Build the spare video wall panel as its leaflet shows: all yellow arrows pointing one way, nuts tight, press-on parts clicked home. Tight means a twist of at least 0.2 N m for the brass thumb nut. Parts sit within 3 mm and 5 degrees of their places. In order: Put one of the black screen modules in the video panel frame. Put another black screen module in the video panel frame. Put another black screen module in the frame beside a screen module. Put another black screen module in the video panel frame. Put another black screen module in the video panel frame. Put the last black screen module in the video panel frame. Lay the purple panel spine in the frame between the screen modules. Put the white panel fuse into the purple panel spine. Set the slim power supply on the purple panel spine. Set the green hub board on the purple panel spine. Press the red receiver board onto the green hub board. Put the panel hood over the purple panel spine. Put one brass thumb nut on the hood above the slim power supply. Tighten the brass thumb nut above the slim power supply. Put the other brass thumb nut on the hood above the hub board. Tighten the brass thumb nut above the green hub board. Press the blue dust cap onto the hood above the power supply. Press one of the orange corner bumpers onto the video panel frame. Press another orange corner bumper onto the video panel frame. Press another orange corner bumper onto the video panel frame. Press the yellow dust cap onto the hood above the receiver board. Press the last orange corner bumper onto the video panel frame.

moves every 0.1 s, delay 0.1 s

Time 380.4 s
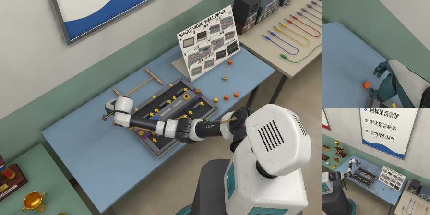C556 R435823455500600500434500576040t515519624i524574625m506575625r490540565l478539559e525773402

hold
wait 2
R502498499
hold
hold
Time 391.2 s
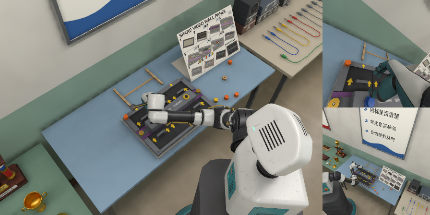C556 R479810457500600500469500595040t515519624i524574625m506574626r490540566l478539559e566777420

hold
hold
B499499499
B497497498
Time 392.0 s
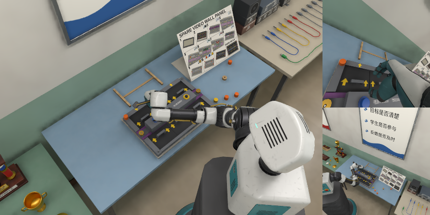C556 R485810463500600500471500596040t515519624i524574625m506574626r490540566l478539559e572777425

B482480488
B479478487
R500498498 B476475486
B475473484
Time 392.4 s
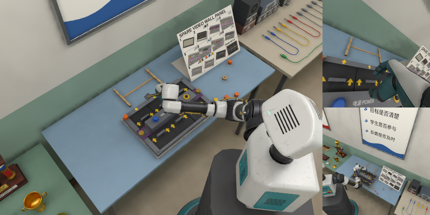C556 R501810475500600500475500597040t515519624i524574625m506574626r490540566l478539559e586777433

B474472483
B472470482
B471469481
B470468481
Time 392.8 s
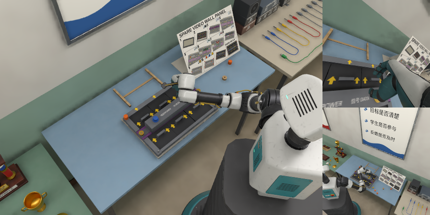C556 R522810491500600500480500598040t515519624i524574625m506574626r490540566l478539559e605777444

B469467481
B470468481
B471469481
B472470482
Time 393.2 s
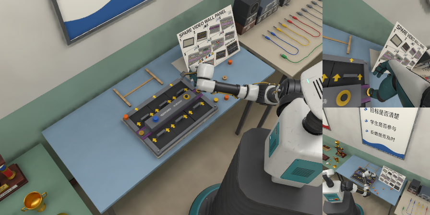C556 R547810506500600500486500599040t515519624i524574625m506574626r490540566l478539559e626777454

B473471483
B474473484
B476475485
B479477486
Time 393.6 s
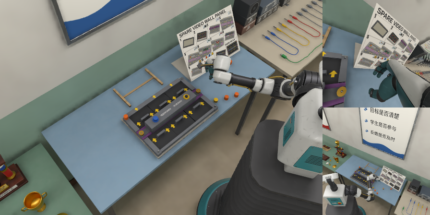C556 R568810518500600500491500600040t515519624i524574625m506574626r490540566l478539559e644777462

B481479488
B484482490
B487486491
B490490493
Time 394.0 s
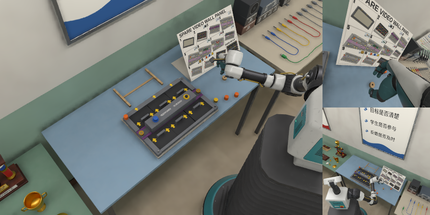C556 R583810525500600500494500600040t515519624i524574625m506574626r490540566l478539559e657777467

B493492496
B496496498
hold
hold
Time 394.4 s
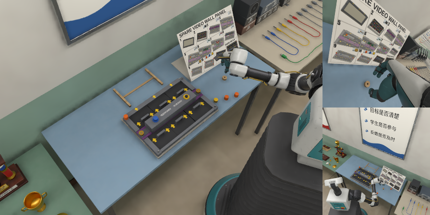C556 R586810526500600500495500600040t515519624i524574625m506574626r490540566l478539559e660778468

hold
hold
hold
hold
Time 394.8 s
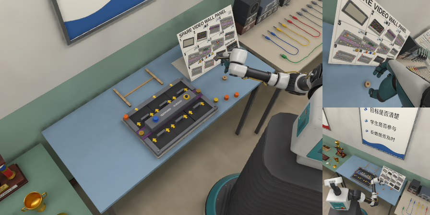C556 R586810527500600500495500600040t515519624i524574625m506574626r490540566l478539559e660777468

hold
hold
R504502509500503500500
R510506520500506500500
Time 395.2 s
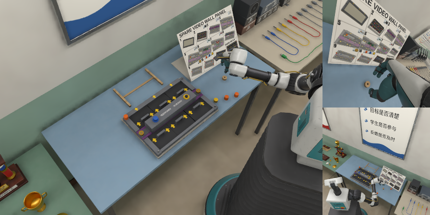C556 R587811528500600500496500600040t515519624i524574625m506574626r490540566l478539559e660777469

R516509533500509500500
R520512541500512500500
R522514546501513500500
R522514547501513500500
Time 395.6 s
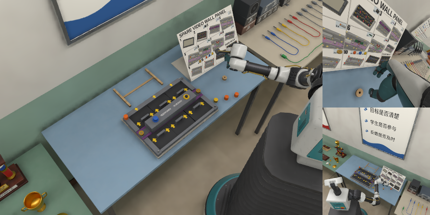C556 R595816544500600500512500599040t515519624i524574625m506574626r490540566l478539559e660772475

R521513545501513500500
R521512542501513500500
R517510533501510500500
R512507523501507500500
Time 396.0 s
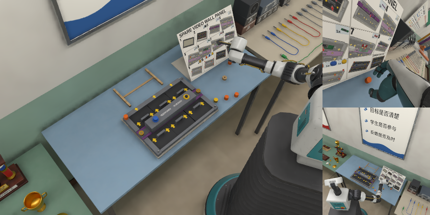C556 R603822562500600500529500596040t515519624i524574625m506574626r490540566l478539559e653769479

R506503511
hold
hold
hold
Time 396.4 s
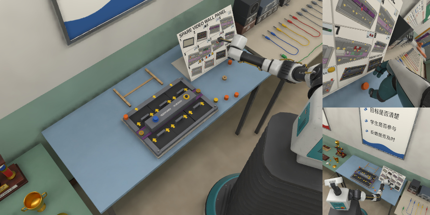C556 R605824565500600500532500595040t515519624i524574625m506574626r490540566l478539559e651768480

hold
R498507498500501500500
R497516496
R497522496
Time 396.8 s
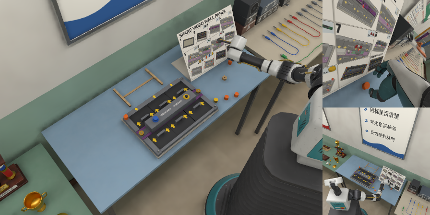C556 R604827565500600500533500594040t515519624i524574625m506574626r490540566l478539559e648770478

R498523497
R499520498
R500515498
R500508498
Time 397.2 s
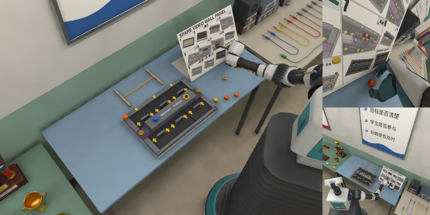C556 R604836564500600500533500594040t515519624i524574625m506574626r490540566l478539559e643772476

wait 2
R501498499
hold
Rt500505500i500495500m501494500
hold
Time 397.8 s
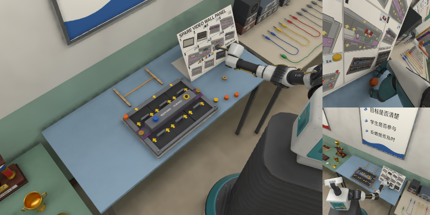C556 R604837564500600500533500594037t515520624i524573625m506573626r490540566l478539559e643772475

Rt500505500i500495500m500494500
Rt500504500i500495500m500494500
Rt500504500i500495500m500494500
Rt500504500i500495500m500494499
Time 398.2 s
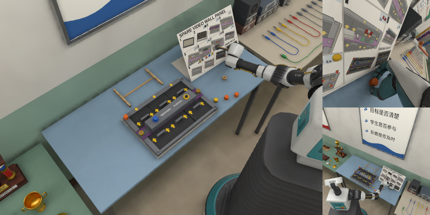C556 R604837564500600500533500594023t515526625i524566625m507564626r490540566l478539559e643772475

Rt500505500i500495500m500494499
Rt500502500i500495500m500494500
Rt500499500i500495500m500499500
Ri500495500m500500499
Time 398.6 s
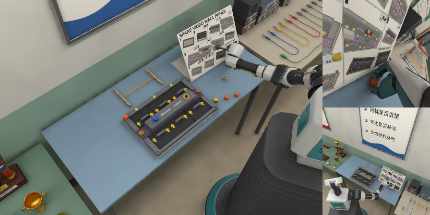C556 R604837564500600500533500594018t515527625i524560626m507561626r490540566l478539559e643772476

Rt500503499i499498500m500498499
Rt501516496i498496498m499492497r500500499l501500499
Rt502525492i498492496m499488495r500500497l501500497
Rt502525492i498490496m499488495
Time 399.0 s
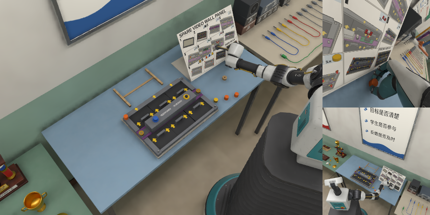C556 R604837564500600500533500594015t515529624i523559625m506560625r490540564l479539558e643772475

R500493499r500500497l501500497
R500483499r500500497
R500469499l500500498
R501458498r500500497l500500498
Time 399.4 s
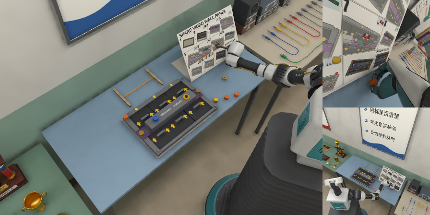C556 R604831564500600501533499594015t515530624i523559625m506560626r490540561l479540555e646771477

R498451496500499500500t502524492i498489496m500487494l500500498
R493448490499497500500t502527490i498487495m500485493r500501497l500501498
R485458480499494500500t502530488i498486494m499484492l500501498
R475475468500490500500t503531487i498485494
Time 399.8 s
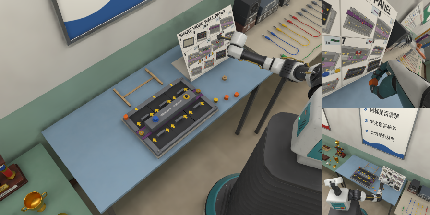C556 R601812561500600501529499596014t515530624i524558625m507560626r490540558l479540552e655766481

R468490460500487500500i497486495m498483492r499501499l500501499
R464496456499486500500t503530488
R464498457499486500500
R464499457500486500500i497486494m501483491r500502499
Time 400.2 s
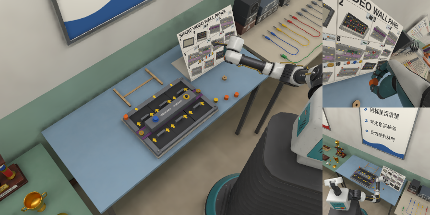C556 R587810544500600500510500600014t515530624i524558625m504560626r490541557l478541551e652773474

R464499457500485500500
R465499458500486500500
R465499457500486500500
R465498457500486500500
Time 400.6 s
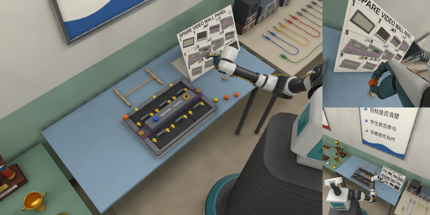C556 R571810526500600501489499599014t515529624i524558625m509560626r490543556l478541551e642782462

R465498456499485500500
R466499457500486500500
R464499459500484500500
R462498463500482501500
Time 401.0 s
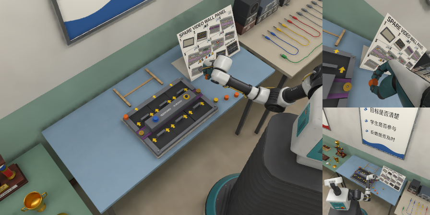C556 R556810508500600501467500595014t515529624i524558625m509560626r490543556l478541551e631786447

R462498478500478501500
R465499501500474500500
R468499521500471500500
R471498532499470500500t504531488i497488495m496482491
